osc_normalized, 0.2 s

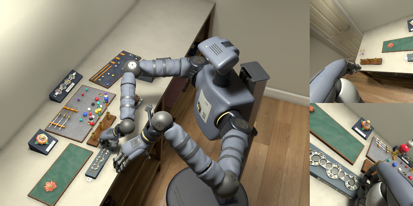R 584 -75 20, 2 -2 -100, 79 -62 3, 5, tips 17 34 106, 18 64 108, 6 45 64, -10 43 57, -22 41 52. L 531 301 374, 0 0 -100, -100 0 0, 96, tips 15 12 123, 21 -106 124, 4 -106 125, -13 -107 122, -28 -104 102. Base. Camera 676 1073 1420, -20 -69 -69, -96 27 1

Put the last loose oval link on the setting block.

[0.000, 0.000, 0.000, 0.000, 0.000, 0.000, 1.00, 0.000, 0.000, 0.000, 0.000, 0.000, 0.000, 0.000, 0.000, 0.000, 0.000, 0.000, 0.000, 0.000, 0.000, 0.000, 0.000, 0.000, 0.000, 0.000, 0.000, 0.000, -1.00, 0.000, 0.000, 0.000, 0.000, 0.000, 0.000, 0.000, 0.000, 0.000, 0.000, 0.000, 0.000, 0.000, 0.000, 0.000, 0.000, 0.000, 0.000]
